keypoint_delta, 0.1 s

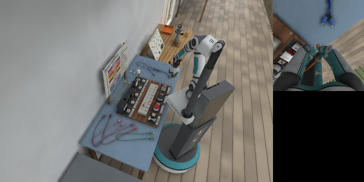R 449 1281 1347, 1 100 7, 89 2 -45, 1, tips 0 -7 144, 7 -1 144, 4 7 145, -5 9 145, -9 -5 146. Base. Camera 2196, 3 76 65, 100 -4 0

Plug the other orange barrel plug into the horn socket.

R501500500484500509516500493t500518487i474508478m483477477r517475476l529512475 B488490500
